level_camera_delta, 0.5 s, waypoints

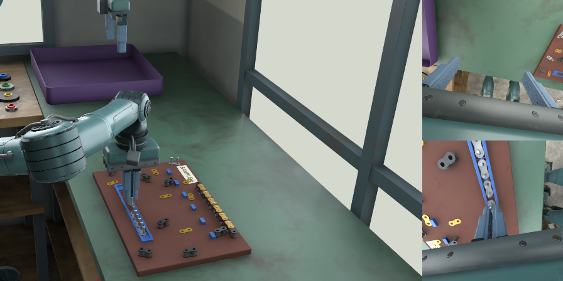R -131 676 1095, -1 100 -1, -92 -1 -38, 4. L -224 461 1514, 0 100 0, 39 0 -92, 110. Base. Camera 727, 3 44 90, 100 -7 0

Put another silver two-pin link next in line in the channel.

R500507501500500500496 L499499499500500500500 B500500500
